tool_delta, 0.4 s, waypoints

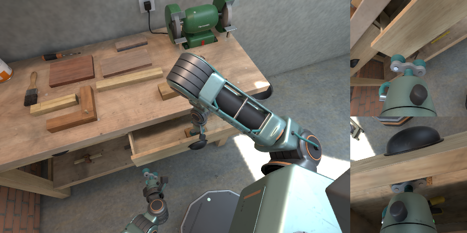R 88 856 409, -1 100 0, -94 -1 -33, 40. L -134 842 200, -28 48 83, 69 70 -18, 40. Camera 892, -2 86 50, 100 3 0

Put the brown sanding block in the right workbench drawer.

R499500352496493500500 L500500500
